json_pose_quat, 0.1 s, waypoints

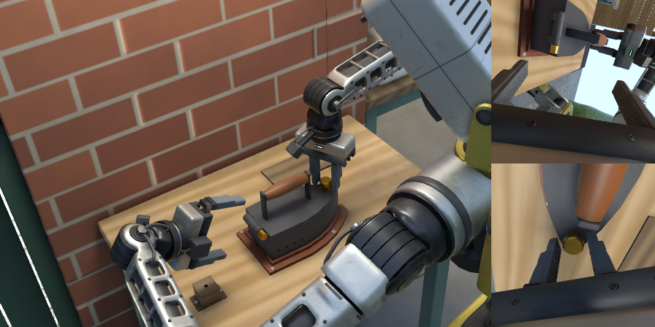R 392 -10 109, 0 0 -100, 96 27 0, 35. L 388 250 159, 0 -90 -43, -8 -43 90, 110. Base. Camera -354 738 1015, 63 -46 -62, -65 -76 -9
{"right": {"position": [0.392, -0.010, 0.109], "rotation": [0.001, 0.605, 0.796, 0.000], "gripper": 0.035}, "left": {"position": [0.388, 0.250, 0.159], "rotation": [0.532, 0.846, -0.036, 0.023], "gripper": 0.110}, "base": [0.000, 0.000, 0.000]}

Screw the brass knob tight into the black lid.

{"right": {"rotation": [0.001, 0.383, 0.924, 0.000]}, "left": {"position": [0.388, 0.249, 0.158], "rotation": [0.532, 0.846, -0.032, 0.025]}}
